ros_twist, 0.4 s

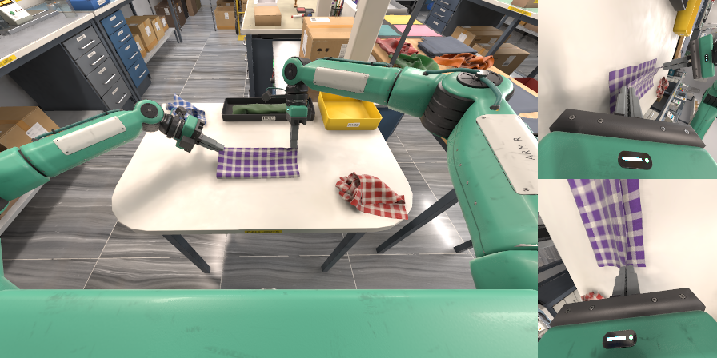R 620 -81 46, -42 1 -91, 91 6 -42, 2. L 603 161 43, 1 -81 -58, -9 -58 81, 2. Base. Head 0 52. Camera 131 1 488, 61 0 -79, 0 -100 0

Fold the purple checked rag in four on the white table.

right_twist: {linear: {x: 0.031, y: 0.003, z: -0.041}, angular: {x: 0.00, y: 0.20, z: 0.00}}
right_gripper: {position: 0.000}
left_twist: {linear: {x: 0.027, y: 0.003, z: -0.040}, angular: {x: 0.07, y: 0.14, z: 0.10}}
left_gripper: {position: 0.001}
cmd_vel: {linear: {x: 0.000, y: 0.000}, angular: {z: 0.000}}
head: {pan: 0.00, tilt: 0.00}
